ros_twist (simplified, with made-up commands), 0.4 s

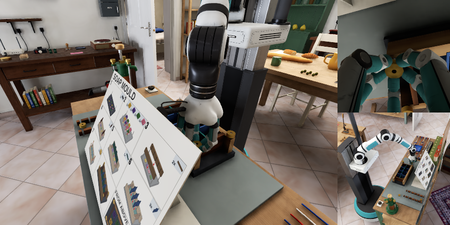R 536 404 125, 0 0 -100, -92 -39 0, 20, tips 0 -17 146, 18 -6 146, 11 15 147, -10 14 146, -17 -5 147. Base. Camera 782 674 441, -43 -74 -52, -86 50 0

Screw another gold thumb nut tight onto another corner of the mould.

twist: {linear: {x: 0.000, y: 0.001, z: -0.015}, angular: {x: 0.00, y: 0.00, z: 0.00}}
gripper: {position: 0.006}
thumb: {thumb_x: 0.000, thumb_y: 0.000, thumb_z: 0.000}
index: {index_x: 0.000, index_y: 0.000, index_z: 0.000}
middle: {middle_x: 0.000, middle_y: 0.000, middle_z: 0.000}
ring: {ring_x: 0.000, ring_y: 0.000, ring_z: 0.000}
little: {little_x: 0.000, little_y: 0.000, little_z: 0.000}
cmd_vel: {linear: {x: 0.000, y: 0.000}, angular: {z: 0.000}}
